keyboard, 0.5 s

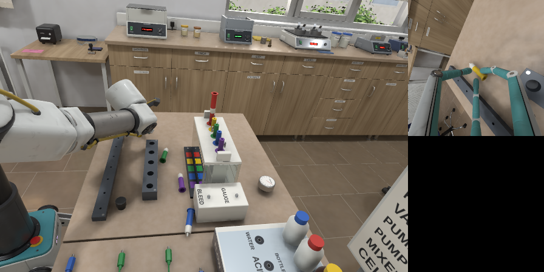R -195 490 756, -7 73 68, 8 68 -73, 24, tips 0 -19 199, 16 9 199, -15 9 199. Base. Camera 526, 6 55 83, 100 -10 0

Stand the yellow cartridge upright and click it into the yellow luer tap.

> f15 w4
